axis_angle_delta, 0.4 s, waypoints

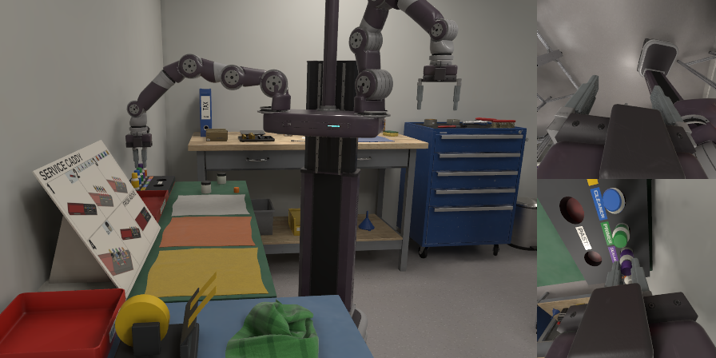R 243 -692 93, 0 1 -100, 46 -89 -1, 20. L 201 403 355, 0 1 -100, -1 -100 -1, 94. Base. Camera 1664 392 431, -91 -34 -22, -35 94 1

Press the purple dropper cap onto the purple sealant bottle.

right position: 0.0 0.0 -0.9; gripper: 0.0
left position: 0.0 0.0 0.0
base: 0.0 0.0 0.0
